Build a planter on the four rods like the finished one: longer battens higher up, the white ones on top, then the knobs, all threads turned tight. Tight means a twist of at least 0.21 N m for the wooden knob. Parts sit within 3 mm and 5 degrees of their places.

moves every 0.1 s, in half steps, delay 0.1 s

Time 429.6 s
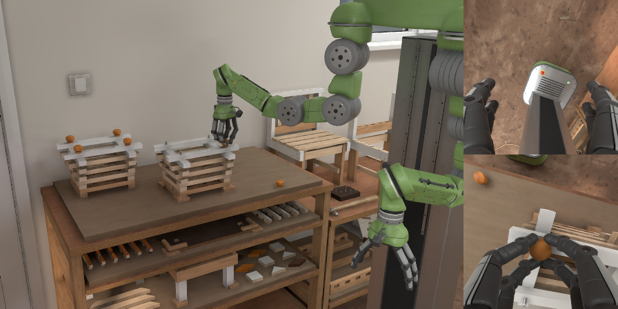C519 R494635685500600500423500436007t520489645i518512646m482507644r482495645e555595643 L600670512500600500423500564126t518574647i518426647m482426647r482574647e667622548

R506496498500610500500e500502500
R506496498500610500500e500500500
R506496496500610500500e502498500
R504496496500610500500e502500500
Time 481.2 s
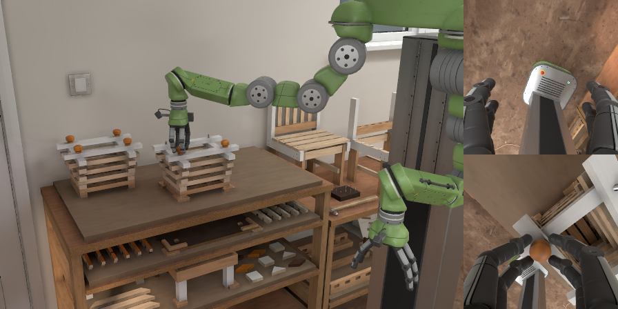C519 R453635661500600500506500600022t518481647i518519647m482519646r482481646e526578638 L600670512500600500423500564126t518574647i518426647m482426647r482574647e667623548

R504498500500450500500
hold
hold
hold
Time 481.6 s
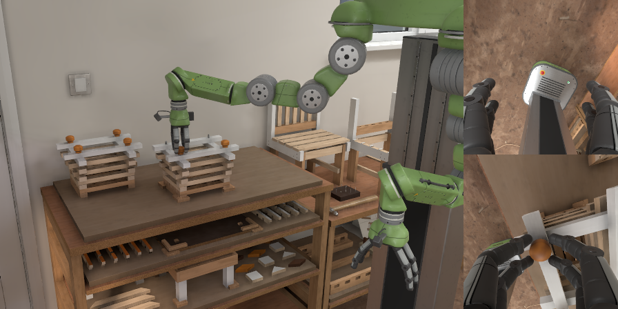C519 R453635661500600500475500597022t518481647i518519647m482519646r482481646e527576638 L600670512500600500423500564126t518574647i518426647m482426647r482574647e667623547

Rt500503500i500497500m500497500r500502500
Rt500506500i500495500m500495500r500504500
R502496498500502500500r500504500
Rt500506500i500495500m500495500r500504500
Rt500506500i500495500m500495500r500504500
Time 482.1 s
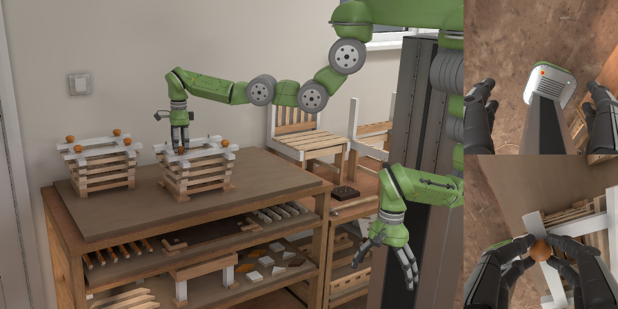C519 R453635660500600500476500597013t518486647i518515647m482516647r482484646e527576638 L600670512500600500423500564126t518574647i518426647m482426647r482574647e667623548

R504498500500502500500t500506500i500495500m500500499r500505500
Rt500506499i500495500m500501499r500499500
R502498500500506500500t500503499i500498499m500497499r500501499
R502498500500532502500t500507497i500492496m500490497r500508497
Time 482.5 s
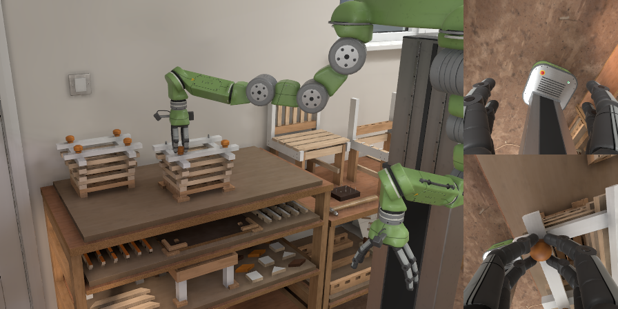C519 R453635660500600500477500597006t519490648i518512647m482516646r482485647e526576638 L600670512500600500423500564126t518574647i518426647m482426647r482574647e667623547

R504498500500564502500t500510495i500487494m500484495r500514495
R504498500500590500500
R504498500500604500500m500487495
R504498500500610500500t499509495i500487494m500486494r500513494
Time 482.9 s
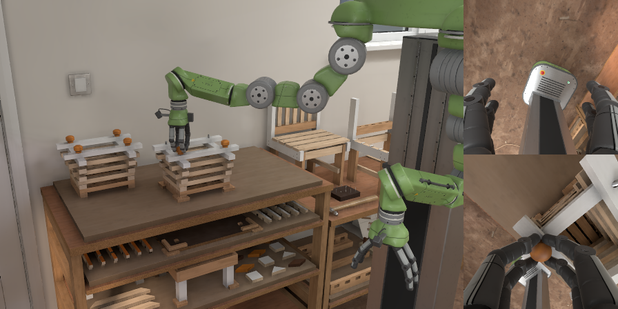C519 R453635660500600500529500596001t519492646i518510646m482512646r482488646e526578638 L600670512500600500423500564126t518574647i518426647m482426647r482574647e667623548

R504498500500612500500t499510495i500486494m500484493r500515494
R502498498502612500500t499511494i500484492m500483492r500516492
R502496498502610500500m500482492r500517493
R502496498500610500500t499511495
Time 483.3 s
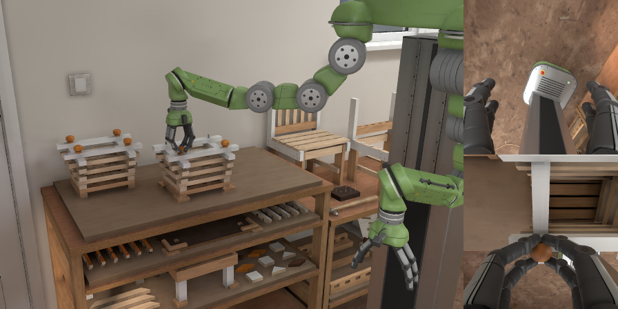C519 R453635661500600500590500543000t520493646i518509645m482512646r482489645e526581638 L600670512500600500423500564126t518574647i518426647m482426647r482574647e667623548

R502496498500612502500i500485493r500516493
R502496498500612502500
R502496498500610500500
R500496498500610500500
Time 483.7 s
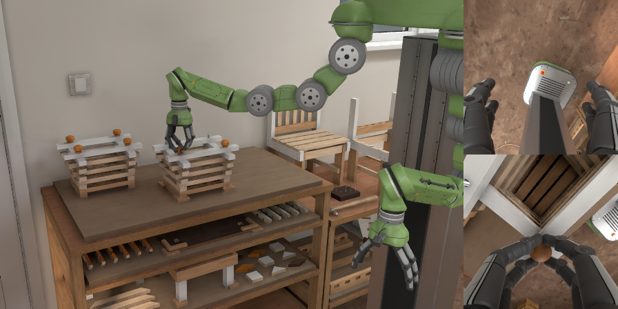C519 R453635661500600500593500463000t520496645i518509645m482512646r482489646e526585639 L600670512500600500423500564126t518574647i518426647m482426647r482574647e667623547

R500496498502612500500
R500496498502612500500
R500496500500612500500
R500496500500610500500
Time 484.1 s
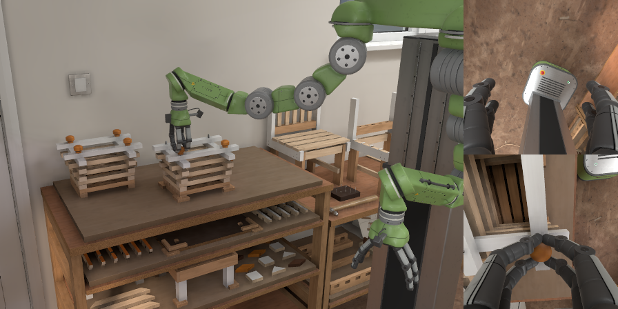C519 R453635661500600500545500411000t520496645i518509645m482511646r482489646e525587639 L600670512500600500423500564126t518574647i518426647m482426647r482574647e667623547

R500496500500610500500
R500496500500610500500
R502496500500612500500
R502496500500612500500
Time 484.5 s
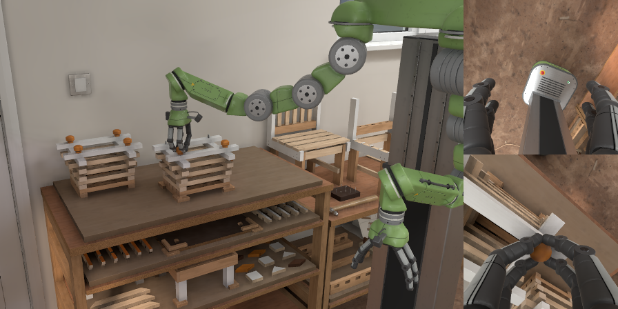C519 R453635660500600500455500411000t520496645i518509645m482511646r482489646e525589639 L600670512500600500423500564126t518574647i518426647m482426647r482574647e667623547

R502496500500612500500
R502496500500610500500
R502496500500610500500
R502498500500612500500
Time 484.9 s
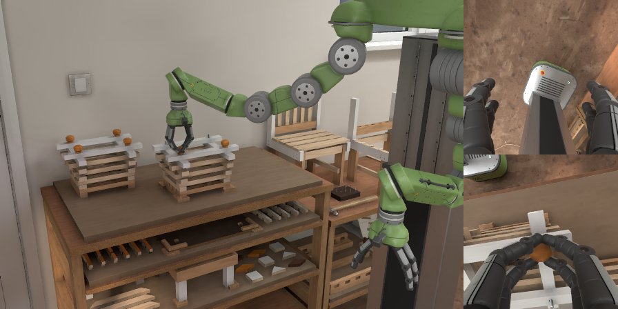C519 R453635660500600500404500473000t520496645i518508645m482511646r482489646e525590639 L600670512500600500423500564126t518574647i518426647m482426647r482574647e667623547

R504498500500612500500
R504496500500610500500
R504498500500610500500
R504498500500600500500
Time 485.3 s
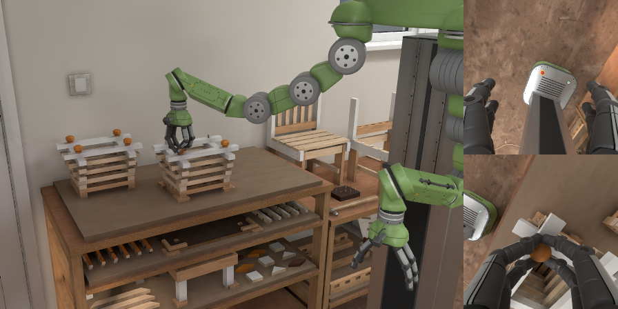C519 R452635660500600500410500544000t520496645i518508645m482511646r482488646e524591639 L600670512500600500423500564126t518574647i518426647m482426647r482574647e667623548

R504496500500584500500
R504496500500550500500
hold
Rt498506497i500488494m500486494r500514494
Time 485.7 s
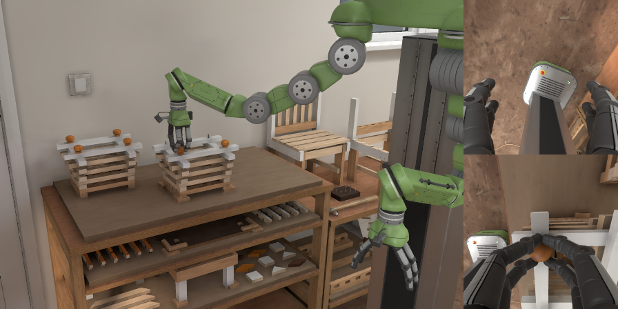C519 R452635661501600500450500587000t520496645i518508645m482511646r482488646e524591639 L600670512500600500423500564126t518574647i518426647m482426647r482574647e667623548

Rt498503498i500491496m500489495r500511495
Rt499503498
Rt499499500i500495498m500493497r500507497
Rt499491501i500504500m500502499r500499499
Rt499486502i500510501m500507500r500494500
R506498498500492502500t499485503i500511502m500508501r500494501
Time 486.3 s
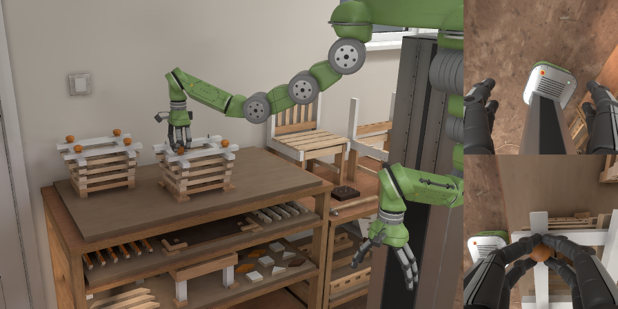C519 R452635661500600500451500587000t520494644i518510645m482512646r482486646e524591639 L600670512500600500423500564126t518574647i518426647m482426647r482574647e667623548

R506498496500464502500t498485502i500510501m500507501r500494501
R504498498500434500500t498493501i500504501r500496501
R502496500500410500500t499499500i500501500m500501500r500499500
R502498500500396500500t500502500
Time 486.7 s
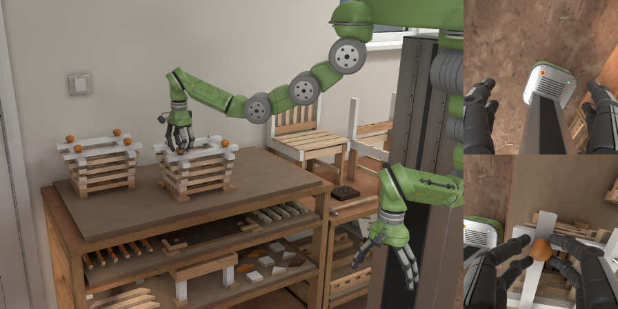C519 R453635660500600500424500565026t518478647i518520647m482519646r482480647e525591639 L600670512500600500423500564126t518574647i518426647m482426647r482574647e667623548

R502498500500390500500r500501500
R504498500500388500500
R504496500500388500500t500501500
R504498498500390500500
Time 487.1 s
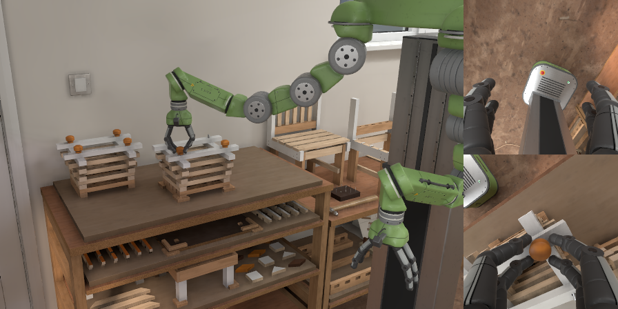C519 R453635661500600500400500500024t518480647i518520647m482519646r482481647e525591639 L600670512500600500423500564126t518574647i518426647m482426647r482574647e667623547

R502496498500390500500
R504498498500388500500
R502496500500388500500
R502498500500390500500
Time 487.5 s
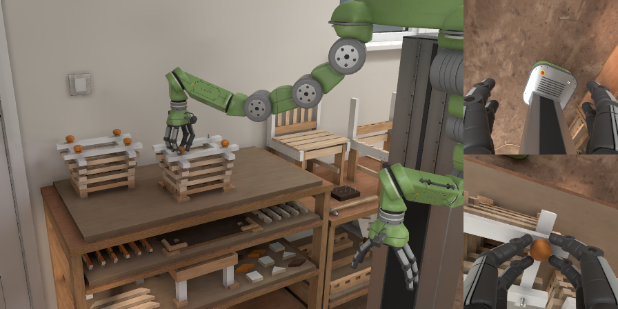C519 R453635660500600500441500419023t518481647i518520647m482519646r482481647e525589639 L600670512500600500423500564126t518574647i518426647m482426647r482574647e667623548

R504498500500390500500
R504498498500388500500
R502496498500388500500
R504498500500390500500
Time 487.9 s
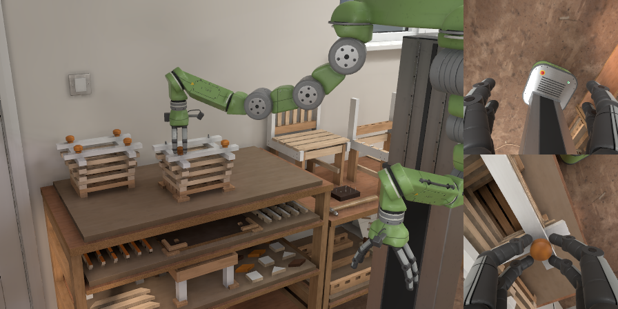C519 R452635660500600500520500402023t518481647i518520647m482519646r482481647e525588639 L600670512500600500423500564126t518574647i518426647m482426647r482574647e667623548

R504498500500390500500
R502496500500388500500
R502496498500388500500
R504498500500390502500
